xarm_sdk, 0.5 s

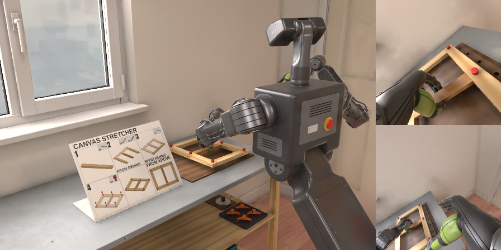R 420 -354 353, 35 71 -61, 80 -57 -21, 96, tips 15 -12 123, 21 106 124, 4 106 125, -13 107 122, -28 104 102. L 618 -75 47, 0 0 -100, -99 -11 0, 22, tips 15 -28 124, 23 -65 125, 7 -65 125, -10 -40 59, -22 -40 54. Base. Camera -727 995 712, 78 -55 -30, -58 -81 -2
right.set_servo_cartesian([419.6, -354.2, 352.7, -161.2, -49.9, 39.9])
right.set_gripper_position(850)
right.move_thumb(14.9, -12.0, 123.1)
right.move_index(21.1, 105.6, 124.2)
right.move_middle(3.9, 106.3, 125.3)
right.move_ring(-12.6, 106.7, 121.6)
right.move_little(-28.2, 104.4, 102.2)
left.set_servo_cartesian([618.4, -75.5, 47.4, 180.0, 0.2, -83.8])
left.set_gripper_position(194)
left.move_thumb(14.8, -28.1, 123.7)
left.move_index(23.1, -64.9, 125.4)
left.move_middle(6.7, -65.1, 125.0)
left.move_ring(-9.8, -40.4, 59.0)
left.move_little(-21.5, -40.3, 53.6)
base.move(0.0, 0.0, 0.0)

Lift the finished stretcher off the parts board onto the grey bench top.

right.set_servo_cartesian([419.4, -354.2, 352.9, -161.4, -49.9, 40.1])
left.set_servo_cartesian([614.0, -58.7, 127.0, 182.9, 0.2, -83.7])
left.set_gripper_position(63)
left.move_thumb(18.0, -59.2, 110.9)
left.move_index(21.4, -46.8, 118.6)
left.move_middle(5.2, -50.1, 117.8)
left.move_ring(-9.8, -41.9, 56.1)
left.move_little(-21.6, -41.9, 50.9)
base.move(-0.1, 0.2, 0.0)
